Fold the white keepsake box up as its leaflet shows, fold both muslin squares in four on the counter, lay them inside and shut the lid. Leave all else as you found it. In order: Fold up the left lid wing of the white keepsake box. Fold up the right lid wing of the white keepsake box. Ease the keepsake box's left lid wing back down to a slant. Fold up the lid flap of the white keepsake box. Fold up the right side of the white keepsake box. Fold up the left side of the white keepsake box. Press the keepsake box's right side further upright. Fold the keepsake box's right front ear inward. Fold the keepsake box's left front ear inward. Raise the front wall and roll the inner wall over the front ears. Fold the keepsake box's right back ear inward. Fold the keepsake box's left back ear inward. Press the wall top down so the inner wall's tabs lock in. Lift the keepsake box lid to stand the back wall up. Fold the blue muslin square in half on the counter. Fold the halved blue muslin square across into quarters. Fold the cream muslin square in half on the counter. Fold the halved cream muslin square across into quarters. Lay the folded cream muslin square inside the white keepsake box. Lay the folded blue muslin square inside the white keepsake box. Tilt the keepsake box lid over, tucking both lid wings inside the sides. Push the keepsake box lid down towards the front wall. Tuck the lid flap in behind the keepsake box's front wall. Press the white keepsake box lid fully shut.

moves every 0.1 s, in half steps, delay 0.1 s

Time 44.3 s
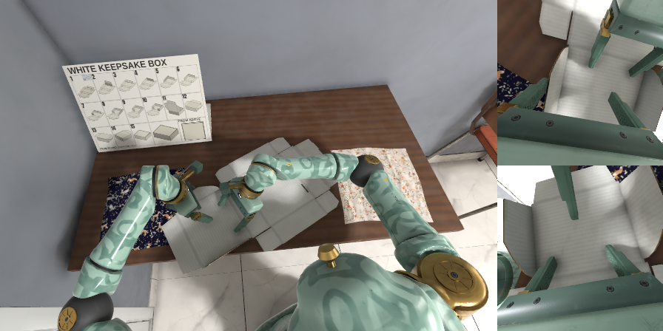C560 R481688315451581468445499584089e579654336 L460679322529595512554494416110e419641249

L488476510
L494472499501500503500
L497474492
L504484484504500502500
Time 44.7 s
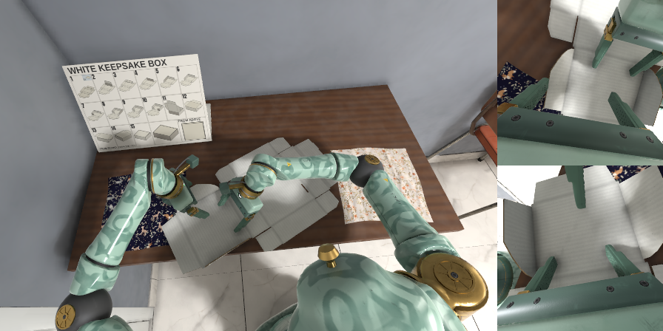C560 R481688315451581468445499584089e579654336 L458674323528595512554495416110e419638250

L508494475504500502500
L509500469504500502500
L511502468504500502500
L511502468504500502500
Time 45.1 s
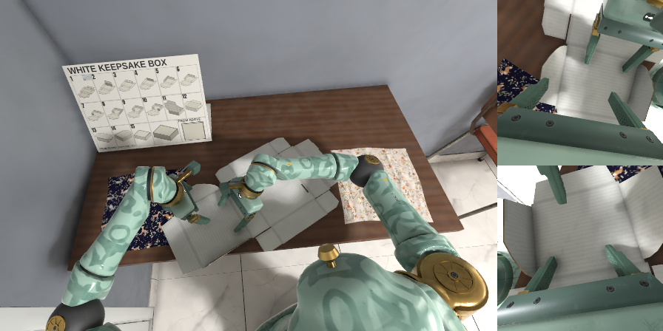C560 R481688315451581468445499584089e579654336 L460673318526595515554499416110e417638246

L511502470503500504500e490512479
L512506470504500504500
L512510470504500506500
L512512472505500507500
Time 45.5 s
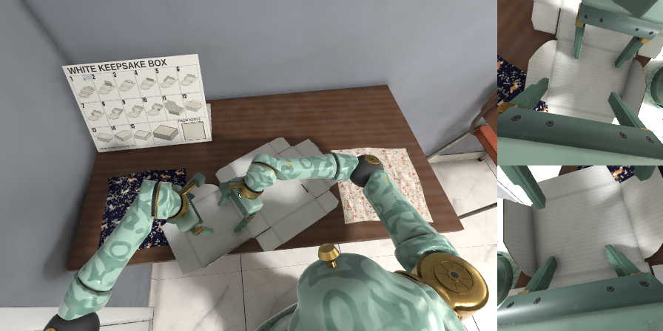C560 R481688315451581468445499584089e579654336 L463673311523595519554503416110e414640241

L512514472505500507500
L512512472505500507500
L512512470504500506500
L512512470504500506500
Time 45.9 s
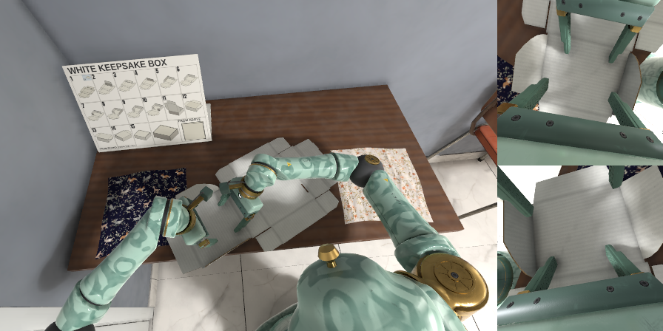C560 R481688315451581468445499584089e579654336 L465676305518596523554510416110e413641238

L514510471504500506500
L514506471
L517504470
L519508471
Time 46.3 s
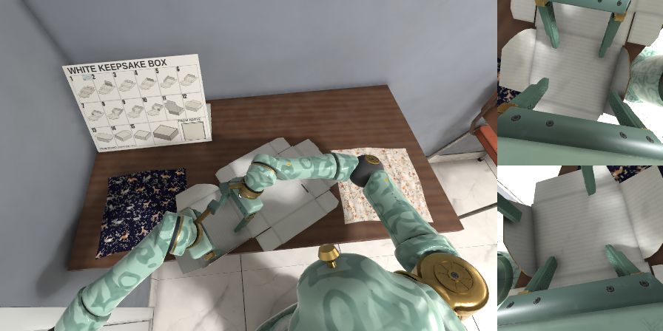C560 R481688315451581468445499584089e579654336 L469677298514596525554514417110e412642235

L518512473
L513512478
L510510485
hold
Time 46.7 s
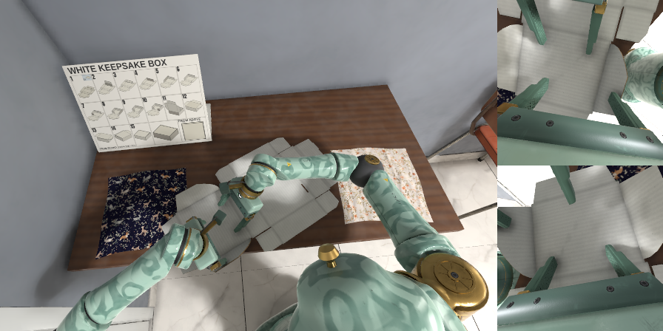C560 R481688315451581468445499584089e579654336 L472679293514596525554514417110e411643233

L501504498
hold
hold
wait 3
L497502501
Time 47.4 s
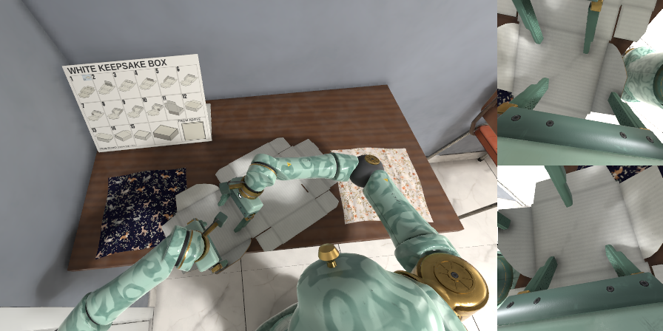C560 R481688315451581468445499584089e579654336 L473680293515596525554513417110e411644233

hold
hold
hold
L501506498
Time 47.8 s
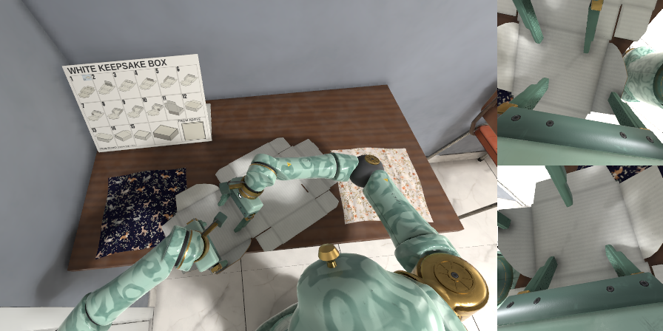C560 R481688315451581468445499584089e579654336 L472680292515596525554513417110e411644233

L504512496
L505516494
L505518494
L504518493
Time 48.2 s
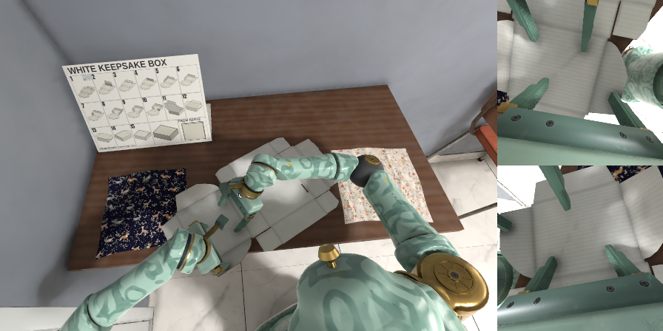C560 R481688315451581468445499584089e579654336 L473682291515596525554513417110e411645232

L503518495
L502518496
L502518496
L501512498
